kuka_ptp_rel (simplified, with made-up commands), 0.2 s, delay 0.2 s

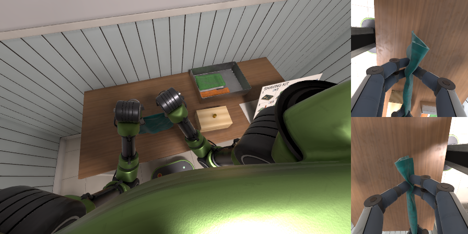R joints -30 0 139 -20 -102 -160, 406 -74 250, 0 0 -100, -100 1 0, 0, tips 0 -7 142, 12 8 145, -12 8 145. L joints -30 0 139 -19 -102 -160, 406 71 250, 0 0 -100, 100 -1 0, 0, tips 0 8 143, 12 -7 145, -12 -7 145. Torso joints 726. Base. Camera 91 -19 860, 41 -13 -90, -31 -95 0

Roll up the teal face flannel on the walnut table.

; hold
